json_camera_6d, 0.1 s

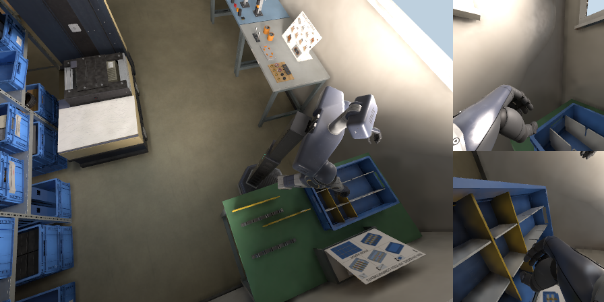R 797 316 1392, 15 81 57, 84 -41 36, 19, tips 15 30 125, 21 64 125, 4 64 125, -13 64 122, -28 66 110. L 1065 -65 1409, 28 86 42, -94 16 30, 25, tips 15 -27 124, 21 -67 125, 4 -67 125, -12 -67 122, -28 -70 109. Base. Camera 2326, 8 -39 -92
{"right": {"position": [0.797, 0.316, 1.392], "rotation": [-0.520, -0.426, 0.740, 0.841, -0.406, 0.358], "gripper": 0.019, "thumb": [0.015, 0.030, 0.125], "index": [0.021, 0.064, 0.125], "middle": [0.004, 0.064, 0.125], "ring": [-0.013, 0.064, 0.122], "little": [-0.028, 0.066, 0.110]}, "left": {"position": [1.065, -0.065, 1.409], "rotation": [-0.196, 0.476, -0.857, -0.939, 0.161, 0.303], "gripper": 0.025, "thumb": [0.015, -0.027, 0.124], "index": [0.021, -0.067, 0.125], "middle": [0.004, -0.067, 0.125], "ring": [-0.012, -0.067, 0.122], "little": [-0.028, -0.070, 0.109]}, "base": [0.000, 0.000, 0.000]}

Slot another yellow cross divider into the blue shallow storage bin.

{"right": {"position": [0.798, 0.316, 1.392], "rotation": [-0.521, -0.426, 0.740, 0.841, -0.405, 0.359], "gripper": 0.020, "thumb": [0.015, 0.029, 0.125], "index": [0.021, 0.065, 0.125], "middle": [0.004, 0.063, 0.125], "ring": [-0.013, 0.064, 0.122], "little": [-0.028, 0.066, 0.110]}, "left": {"position": [1.065, -0.065, 1.410], "rotation": [-0.195, 0.474, -0.859, -0.940, 0.161, 0.302], "gripper": 0.025, "thumb": [0.015, -0.027, 0.124], "index": [0.021, -0.067, 0.125], "middle": [0.004, -0.067, 0.125], "ring": [-0.012, -0.067, 0.122], "little": [-0.028, -0.070, 0.109]}, "base": [-0.001, 0.020, -0.035]}
